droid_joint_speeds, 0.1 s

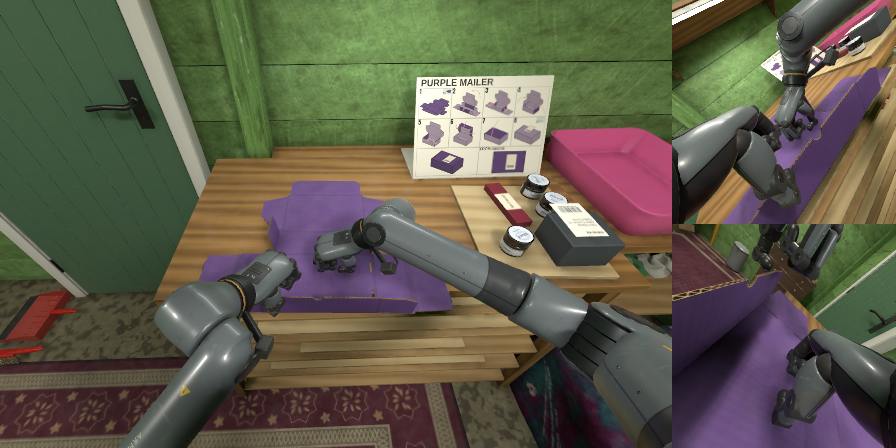R joints 42 36 -52 96 77 -53 -40, 550 16 4, 10 12 -99, 4 99 12, 6, tips 14 20 106, 25 42 64, 6 44 75, -13 40 67. L joints -11 27 -31 139 4 -58 16, 454 89 85, 31 -16 -94, -83 43 -35, 12, tips 18 -15 108, 25 -42 64, 6 -44 75, -13 -40 67. Torso joints 623. Base. Head 0 45. Camera 127 0 582, 71 0 -70, 0 -100 0

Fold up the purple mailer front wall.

[0.00, 0.00, 0.00, 0.00, -0.01, 0.00, 0.01, 0.88, 0.000, 0.000, 0.000, 0.000, 0.000, 0.000, 0.000, 0.000, 0.000, 0.000, 0.000, 0.000, 0.00, 0.26, 0.18, 0.11, 0.56, 0.13, -0.23, 0.89, 0.000, 0.000, 0.000, 0.000, 0.000, 0.000, 0.000, 0.000, 0.000, 0.000, 0.000, 0.000, 0.000, 0.000, 0.000, 0.00, 0.00, 0.00]
